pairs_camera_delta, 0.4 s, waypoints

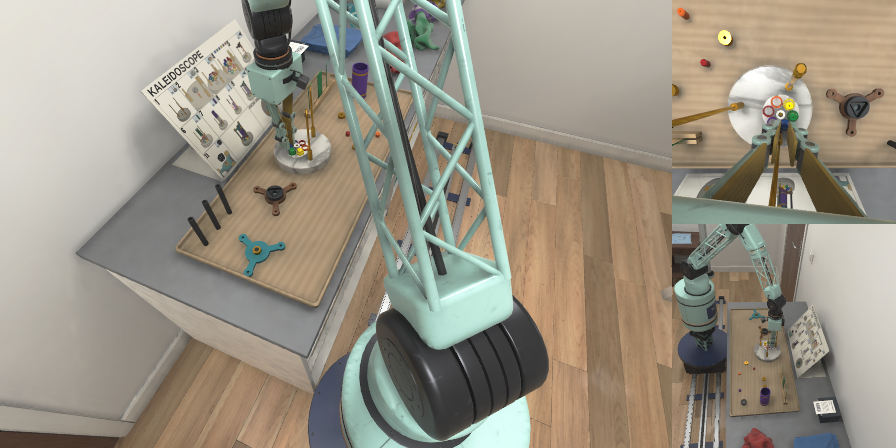R -147 -253 960, 0 57 82, -51 71 -49, 14. Base. Camera 718, 0 -58 -82

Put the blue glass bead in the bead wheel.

position x=+0 y=+1 z=+1 grip=+15 | base forward=+0 left=+0 turn_left=+0.0
